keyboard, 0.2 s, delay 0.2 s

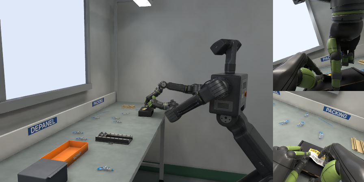R 118 385 1757, -3 93 -38, -98 5 20, 40, tips 15 8 125, 16 83 125, 6 44 75, -10 40 66, -21 39 60. L 96 377 1717, -73 55 41, 63 78 7, 0, tips 16 -40 124, 17 -50 125, 6 -45 62, -10 -43 56, -22 -42 51. Base. Camera 444, 0 14 99, 100 -1 0

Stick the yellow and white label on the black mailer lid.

R> f2 s1 z2 index -1 1 0 L> r2 thumb -2 10 3 index -1 -5 2
